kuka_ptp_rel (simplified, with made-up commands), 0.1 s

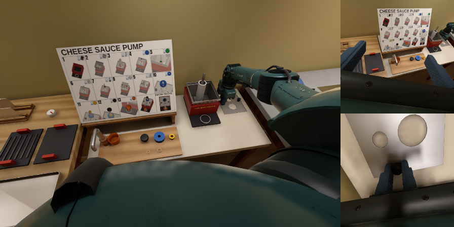R joints 56 43 -82 25 -89 61 87, 493 -543 16, -1 -4 -100, -96 27 0, 17. L joints 14 52 58 142 -70 98 7, 292 295 532, 72 -56 -40, -63 -78 -6, 110. Torso joints 481. Base. Head -25 52. Camera 97 -32 642, 56 -26 -79, -42 -91 0

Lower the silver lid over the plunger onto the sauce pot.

R: PTP_REL {A1 1.33, A2 3.38, A3 -0.49, A4 5.88, A5 -0.89, A6 1.37, A7 1.85}
R: GRIP(8.5)
